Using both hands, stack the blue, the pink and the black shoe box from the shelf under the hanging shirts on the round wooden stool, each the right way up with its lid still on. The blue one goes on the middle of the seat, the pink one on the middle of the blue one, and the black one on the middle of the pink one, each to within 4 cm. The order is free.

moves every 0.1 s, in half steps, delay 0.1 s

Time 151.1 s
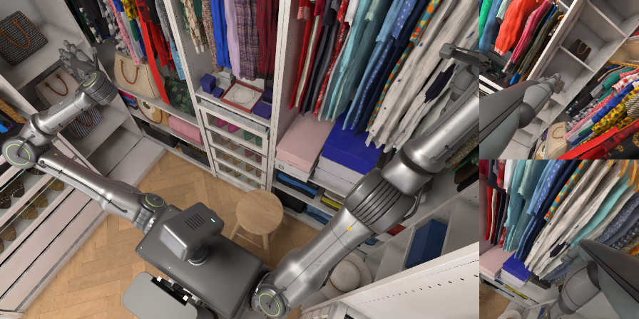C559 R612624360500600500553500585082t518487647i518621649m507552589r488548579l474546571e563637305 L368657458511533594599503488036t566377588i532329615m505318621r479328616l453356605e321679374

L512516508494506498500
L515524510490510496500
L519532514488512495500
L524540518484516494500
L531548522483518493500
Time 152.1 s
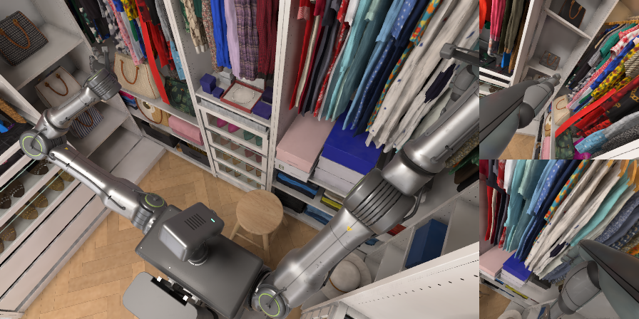C559 R612624360500600500552500585082t518487647i518621649m507552589r488548579l474546571e563636305 L381676466535551579593489466036t566377588i532329615m505318621r479328616l453356605e321689388

L572570515474534490500
L580570509474538490500
L585568503474540490500
L590564497474542490500
L596562491474544490500
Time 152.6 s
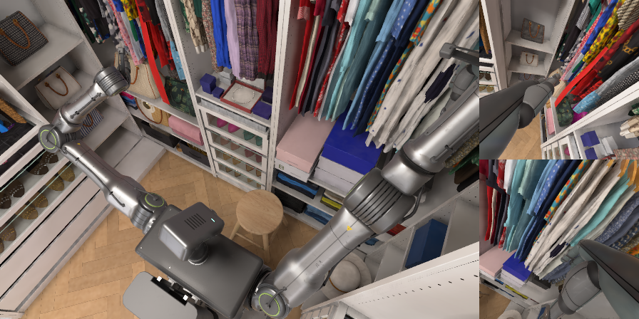C559 R612624360500600500552500585082t518487647i518621649m507552589r488548579l474546571e563636305 L402693469560562551577472443036t566377588i532329615m505318621r479328616l453356605e326703405

L600560486474546490500
L601554479475546489500
L602550472477548490500
L601544464478548489500
L599538459479548490500
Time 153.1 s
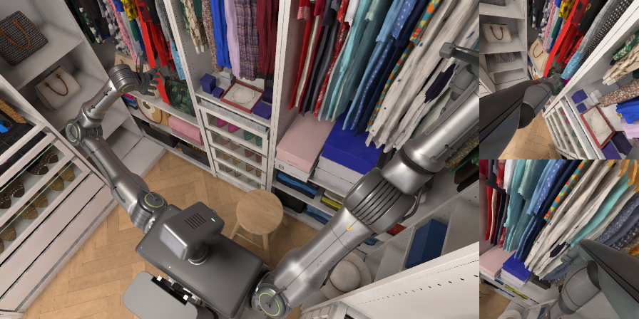C559 R612624361500600500552500585082t518487647i518621649m507552589r488548579l474546571e563636305 L423705464576563518554456428036t566377588i532329615m505318621r479328616l453356605e334715418

L595532455481548489500
L592526453482546490500
L587522449484546488500
L581518446484544488500
L574512445485542490500
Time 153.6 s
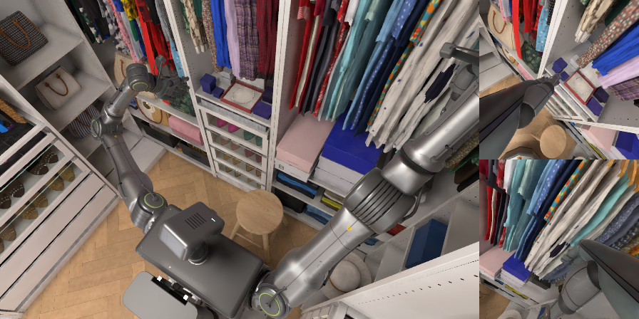C559 R612624361500600500552500585082t518487647i518621649m507552589r488548579l474546571e563636305 L444712453580556481522442422036t566377588i532329615m505318621r479328616l453356605e348727430

L566508446488540489500
L560506446489536491500
L553504448489534491500
L546500453491532492500
L540498458491528492500
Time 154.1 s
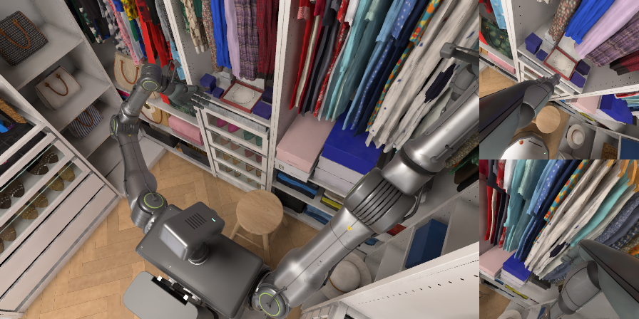C559 R612624360500600500552500585082t518487647i518621649m507552589r488548579l474546571e562636305 L458714440575547453495434425036t566377588i532329615m505318621r479328616l453356605e362736438

L533498462492524493500
L526498467494520495500l500498497
L521498473497516495500
L516498479498512496500
L509498487l499497496
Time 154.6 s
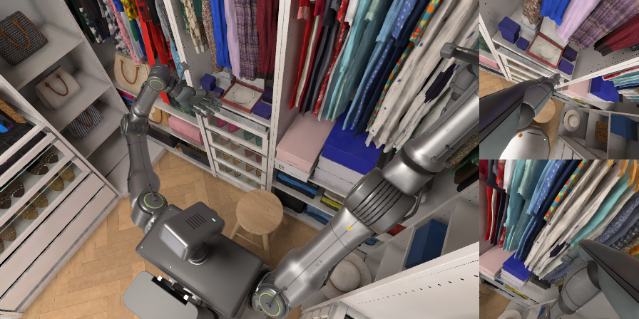C559 R612624360500600500552500585082t518487647i518621649m507552589r488548579l474546571e562636305 L464714433568541439480431431036t566377588i532329615m505318621r479328616l453357605e371741441

L505498491498504499500
hold
hold
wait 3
L498496496
hold
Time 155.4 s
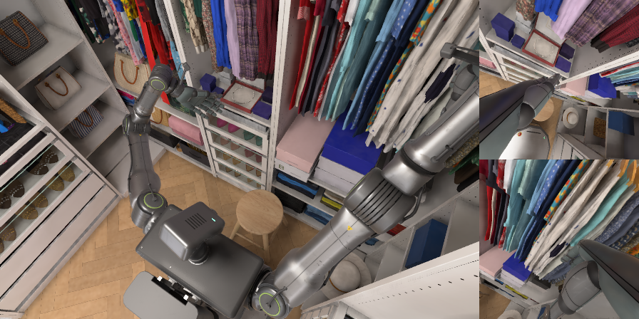C559 R612624360500600500552500585082t518487647i518621649m507552589r488548579l474546571e562636305 L465714432566540437477430432036t566377588i532329615m505318621r479328616l453356605e372742442

L500496494
L500496494
hold
hold
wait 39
R504502517508494499500t500503501i499500500e521520521 L510506495497504497500
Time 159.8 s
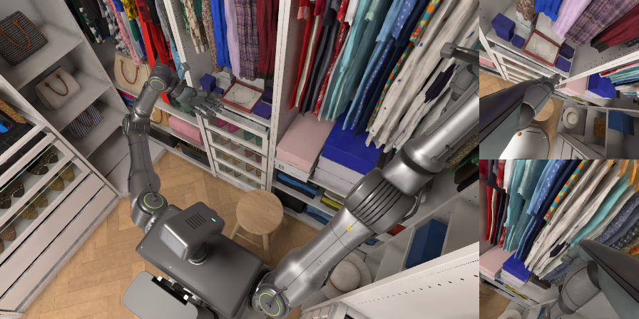C559 R612624360500600500552500585082t518487647i518621649m507552589r488548579l474546571e562636305 L465713431566540437477430432036t566377588i532329615m505318621r479328616l453356604e372741442

R508502539517488499500t500505501i500498500e541540538 L521514492493510496500
R514506563525482495500t500507502i500496501m500500499r500500499 L535524488488516495500
R517508578529476494500t500515503i500486503m500500497r500500497l501501498 L544530486485518492500
R512512580532472491500t500503500i500498500m500500499r500500499l501500500 L548534481484520491500
R501514575532468488500t500503501i500496501 L548534478482520490500
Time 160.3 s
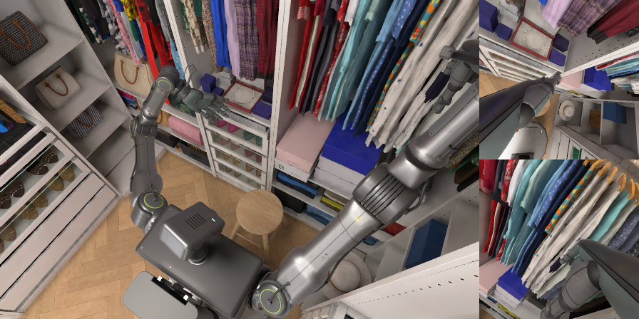C559 R615625375503598517540483590064t518500650i518611651m507552587r488548577l475547570e574648315 L472718429560531427467426441036t566377588i532329615m505318621r479328616l453356604e381750443

R492516567532468485500t500492498i500507498m500500502r500500501l500500501 L547532477484522488500
R485524566531464482500t500498499i500501499m500500501r500500501 L549536477484522488500
R476534564530462481500i500500499 L554538475482522487500
R467546565530460475500t500502499i500497499 L558540473479522487500
R457556561528460471500t500503500i500496500 L562542472476524485500
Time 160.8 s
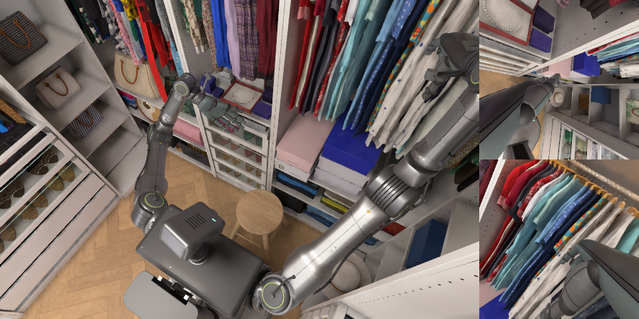C559 R612629390509592538514461591069t518496648i518614649m507552588r488548579l475547571e587665323 L482725424550517415453423457036t566377588i532329615m505318621r479328616l453356604e392763442

R450566560528458468500t500505500i500495500 L565544472475524483500
R442580561530456465500i500495500 L569548467475524480500
R436594564532456464500t500506500i500495500 L570550463473522482500
R434608567533458462500t500503500i500495500 L572550460473520482500
R434618570536460462500t500504500i500495500 L572552460472520481500
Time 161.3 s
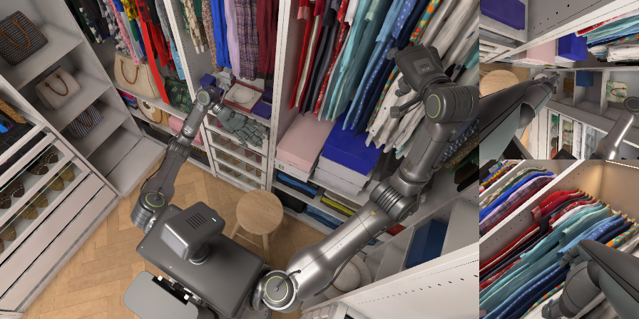C559 R601645406517577562473443578058t518503648i518606649m507552588r488548579l475547571e601694329 L496735417534493406436425483036t566377588i532329615m505318621r479328616l453356604e411782436

R435628571542462465500t500503500i500495500 L574552458470518479500
R441636571545466467500t500505500i500495497 L572552457469518481500
R446640565548472473500t500506499i500495495 L571548456470516482500l500500499
R453640557549478477500t500508494i500496493 L565546456472512483500
R462638544553484482500t500509493i500497497 L556540461475510486500l500500499
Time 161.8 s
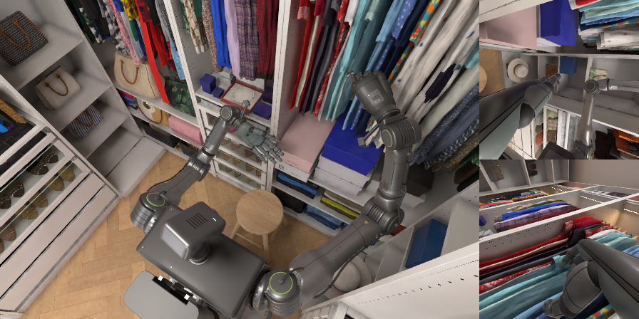C559 R587676424515545588439434544045t518512647i518596644m507552588r488548579l475547571e607742331 L514746407515465408424436512036t566377588i532329615m505318621r479328616l453357606e435803416

R468638533554490486500t500511501i501488496m500500498r500500498l500500498 L546534466478508489500l499496495
R479636518555498492500t500496503i500499497m501500500r500501500l500500501 L535526472484506491500
R486634504552506498500t500497498i500499492m500500501r500500501l500500501 L527520478488504492500l499496495
R495632490553512504500t500502487i500502492m500500501r500500501 L519514485491502495500
R504628474550520509500i500498492 L509506489
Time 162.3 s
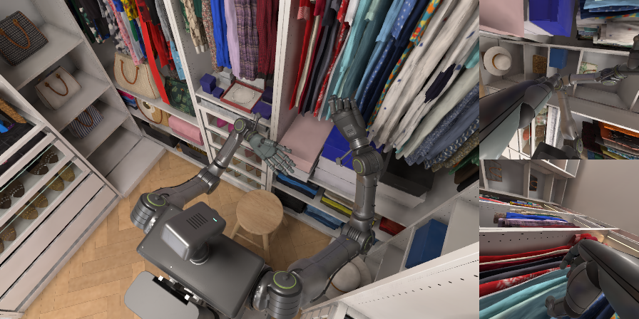C559 R583702428515509598434426517039t519515644i519591636m508552588r488548579l474547571e599778325 L521751402508452412421444523036t566377588i532329615m505318621r479328616l453356605e443810407

R515624462548526515500t500504491i501498495
R521606457538530517500t500504494i500499499
R523588459530530518500t500507499i501493498m500500498r500500498l501500498
R523572462522528517500t500500499i500500499m500500501r499500500l501500500
R527578457520532520500t500499501i500499500m500500501r499500500
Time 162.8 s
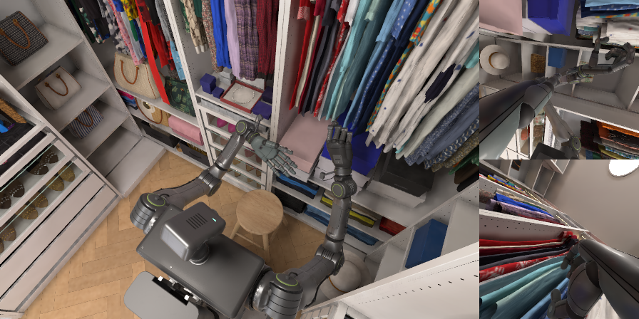C559 R589727419537481591447416504026t519525632i520585629m507552588r488548578l475547570e573817310 L522752401508451413420444524036t566377588i532329615m505318621r479328616l453356605e444811404

R536592447520538528500t501498496i500503500m500500501r500500501l500500501
R540600442516542533500 L498500499
R538594448511540533500
R534586455506536532500
R532586464501534535500
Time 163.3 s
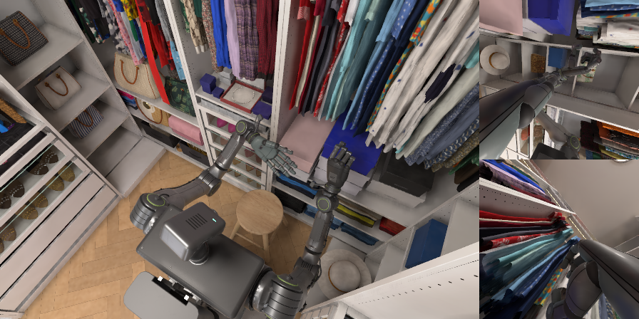C559 R598746408563482575466406506029t520523628i520588629m507552589r488548579l475547571e554830302 L522752401508451413420444524036t566377588i532329615m505318621r479328616l453356605e444811404

R530596468497534540500
R524600479494532543500
R514596491492526543500
R505580504490518539500
R497560513489510530500
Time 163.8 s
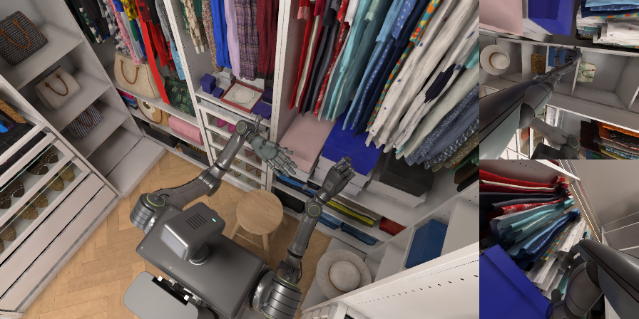C559 R604768402581506559498401513030t520523628i520588629m507552589r488548579l475547571e534837301 L522752401508451413420444524036t566377588i532329615m505318621r479328616l453356605e444811404

R494538513492504522500
hold
R497504503
hold
hold
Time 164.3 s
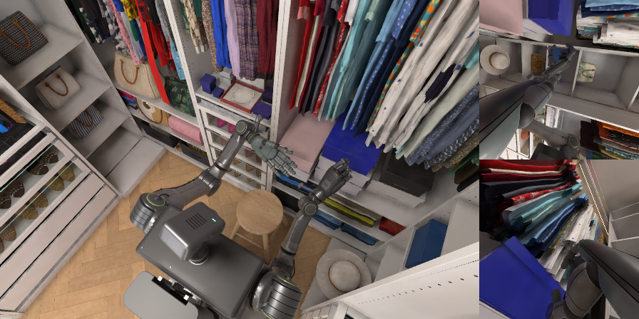C559 R604776404581519556511402518030t520523628i520588629m507552589r488548579l475547571e526837303 L522752401508451413420444524036t566377588i532329615m505318621r479328616l453356605e444811404

hold
hold
R497496497
R498494496 L497498500
hold
R498496496
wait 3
